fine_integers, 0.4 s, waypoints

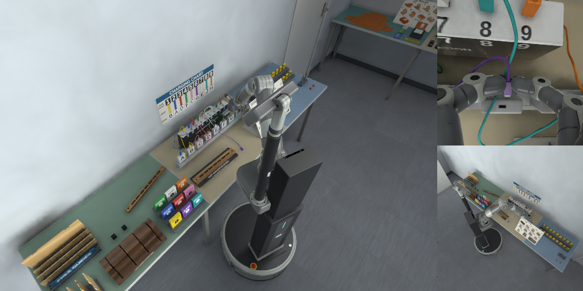R 757 -107 114, 52 12 -85, 37 -93 9, 5, tips 0 -17 158, 30 121 161, 0 11 161, -30 117 163. Base. Camera -527 623 1442, 58 -29 -76, -45 -89 0
75666,-10710,11413,-29417,-6045,-8649,504,0,-1719,15820,3034,12053,16071,0,1116,16117,-3034,11731,16332,0,0,0

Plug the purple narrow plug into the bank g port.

75008,-11096,11407,-29322,-6003,-8682,0,0,-772,15261,3034,12624,15601,0,-527,15047,-3034,12066,16004,4,3,2
